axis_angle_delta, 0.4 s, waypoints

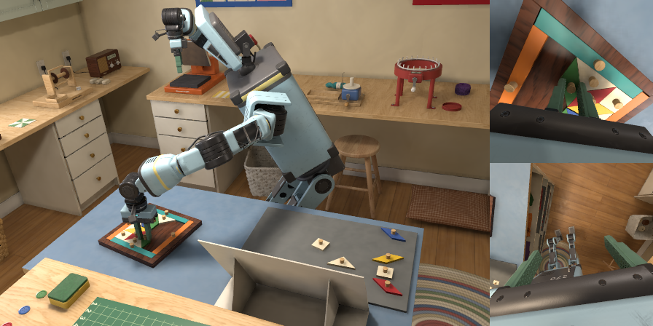R 390 -185 447, 0 0 -100, 0 -100 0, 110. L 566 446 36, 0 0 -100, 96 -28 0, 21. Base. Camera 279 1712 971, -6 -87 -48, -99 11 -8

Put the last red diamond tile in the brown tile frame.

right position: 0.0 0.0 0.0
left position: -0.3 0.1 1.9; rotation: 0.08 -0.05 -1.00 0.6
base: 0.0 0.0 0.0
